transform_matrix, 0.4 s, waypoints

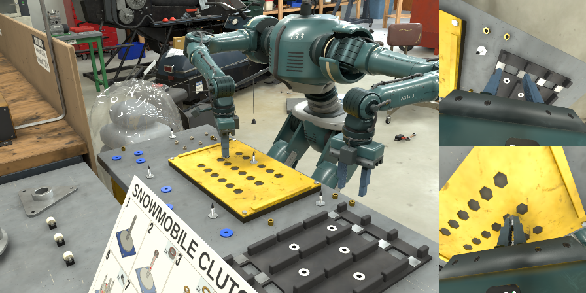R 435 89 59, 1 0 -100, -41 -91 0, 6. L 348 514 94, 1 -1 -100, -18 98 -1, 44. Base. Camera 1050 1072 585, -47 -78 -40, -84 54 -5
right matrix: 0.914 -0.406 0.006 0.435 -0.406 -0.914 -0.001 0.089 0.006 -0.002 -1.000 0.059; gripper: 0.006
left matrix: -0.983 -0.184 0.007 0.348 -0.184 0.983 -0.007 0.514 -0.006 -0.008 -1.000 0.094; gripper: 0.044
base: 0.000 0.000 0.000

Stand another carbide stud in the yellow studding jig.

right matrix: 0.915 -0.403 0.009 0.437 -0.403 -0.915 0.004 0.101 0.007 -0.007 -1.000 0.050; gripper: 0.000
left matrix: -0.984 -0.178 0.012 0.348 -0.178 0.984 -0.009 0.513 -0.010 -0.011 -1.000 0.094
base: 0.000 0.000 -0.001
